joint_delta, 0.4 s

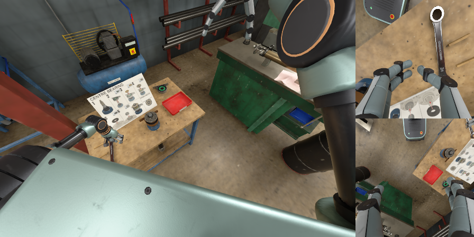R joints 112 -19 5 8 -116 -69, 622 -28 674, 0 0 -100, 0 100 0, 126, tips 0 -75 146, 12 74 147, -12 74 147. L joints -24 53 98 52 -70 -67, 317 479 113, 1 -3 -100, -30 95 -3, 9, tips 0 14 145, 12 -13 147, -12 -12 146. Torso joints 929. Base. Camera 122 20 857, 53 13 -84, 24 -97 0

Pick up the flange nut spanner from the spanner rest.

R499500501500499500500 L499500474509516501534t500517500i500483500m500483500 B500500500
